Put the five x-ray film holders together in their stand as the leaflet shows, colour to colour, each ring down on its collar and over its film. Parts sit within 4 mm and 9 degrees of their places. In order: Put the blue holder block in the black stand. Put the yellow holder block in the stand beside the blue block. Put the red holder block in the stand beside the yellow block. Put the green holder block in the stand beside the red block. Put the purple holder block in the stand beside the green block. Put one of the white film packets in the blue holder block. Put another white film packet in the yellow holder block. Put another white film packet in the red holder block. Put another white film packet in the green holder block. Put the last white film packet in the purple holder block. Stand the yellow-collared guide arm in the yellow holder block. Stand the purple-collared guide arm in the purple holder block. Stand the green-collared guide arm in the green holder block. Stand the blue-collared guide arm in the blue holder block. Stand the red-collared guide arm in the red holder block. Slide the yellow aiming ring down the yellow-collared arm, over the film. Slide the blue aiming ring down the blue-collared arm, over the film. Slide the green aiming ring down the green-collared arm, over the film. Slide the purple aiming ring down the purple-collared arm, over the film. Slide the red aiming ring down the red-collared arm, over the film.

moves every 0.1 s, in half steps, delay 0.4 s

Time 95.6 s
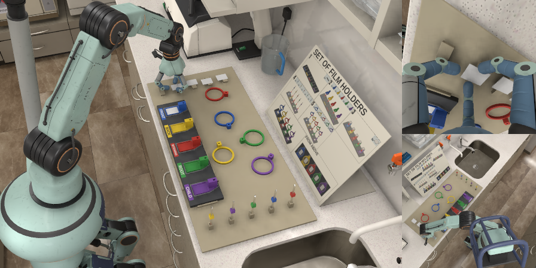C548 R476770554500600500595500530033t500476632i523511632m479511632e440661491

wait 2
R500498500
R500494500
R500492500
R500488500
R497478494
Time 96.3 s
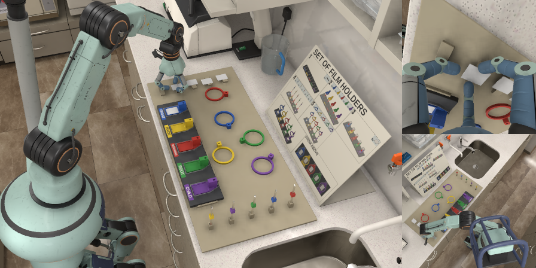C548 R476770554500600500595500530033t500476632i523511632m479512632e440661491

R491468484
R478464458
R469464431
R467472408
R473484394
